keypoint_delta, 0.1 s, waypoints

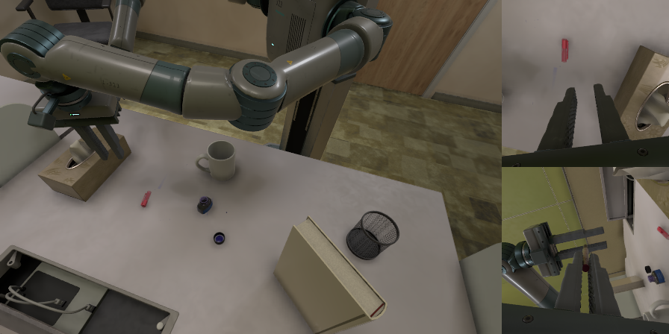R -366 407 552, 24 0 -97, 39 91 10, 9. L -317 440 400, 0 99 11, -99 1 -15, 25. Camera 1406, 4 76 64, 100 -6 0

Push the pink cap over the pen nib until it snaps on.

R500501500503505501497490499 L519551463502497529502497521
